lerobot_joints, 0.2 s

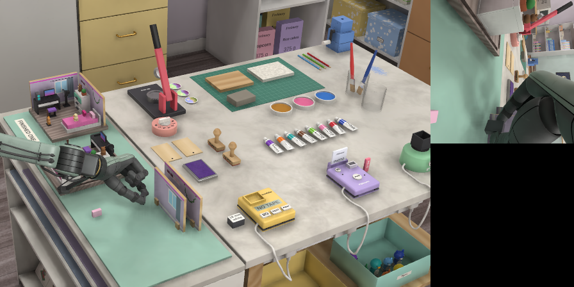R joints 8 0 71 56 -27 -124, 618 -6 811, 63 -32 -71, 49 87 5, 5, tips 19 39 148, 21 74 151, 8 53 81, -13 50 71. Torso joints 821. Camera 251 -1519 1951, 30 79 -53, 95 -32 5
{"j1.pos": 7.8, "j2.pos": 0.0, "j3.pos": 70.7, "j4.pos": 55.9, "j5.pos": -27.1, "j6.pos": -124.4, "grip.pos": 5, "thumb_x.pos": 19.3, "thumb_y.pos": 38.6, "thumb_z.pos": 148.3, "index_x.pos": 21.3, "index_y.pos": 73.6, "index_z.pos": 150.5, "middle_x.pos": 8.2, "middle_y.pos": 52.6, "middle_z.pos": 80.7, "ring_x.pos": -13.1, "ring_y.pos": 49.8, "ring_z.pos": 71.2, "t1.pos": 820.8}

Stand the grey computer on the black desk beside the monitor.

{"j1.pos": 14.7, "j2.pos": -1.3, "j3.pos": 71.9, "j4.pos": 63.8, "j5.pos": -41.2, "j6.pos": -139.6, "grip.pos": 0, "thumb_x.pos": 20.4, "thumb_y.pos": 43.7, "thumb_z.pos": 146.9, "index_x.pos": 21.9, "index_y.pos": 68.4, "index_z.pos": 148.8, "middle_x.pos": 8.1, "middle_y.pos": 52.3, "middle_z.pos": 81.2, "ring_x.pos": -13.1, "ring_y.pos": 49.3, "ring_z.pos": 71.8, "t1.pos": 820.8}
